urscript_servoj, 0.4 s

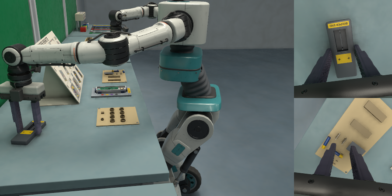R joints 96 48 -97 110 -88 86 -77, 433 -207 882, 0 0 -100, 66 75 0, 35. L joints 74 61 -75 56 -97 86 -89, 509 551 818, 0 0 -100, -99 -12 0, 53. Torso joints 316. Base. Camera -32 1239 1252, 18 -91 -37, -98 -19 2
servoj([1.6691, 0.8438, -1.6910, 1.9155, -1.5279, 1.5042, -1.3493]) # right
rq_move(186) # right
servoj([1.2886, 1.0607, -1.3113, 0.9785, -1.6921, 1.5049, -1.5489]) # left
rq_move(149) # left
set_torso([0.316])
set_base([0.000, 0.000, 0.0000])

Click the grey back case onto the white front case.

servoj([1.6631, 0.8443, -1.6834, 1.9155, -1.5304, 1.5080, -1.5211]) # right
servoj([1.3281, 1.1569, -1.2935, 1.2131, -1.6828, 1.5867, -1.5285]) # left
rq_move(164) # left
set_base([0.000, 0.000, 0.0002])
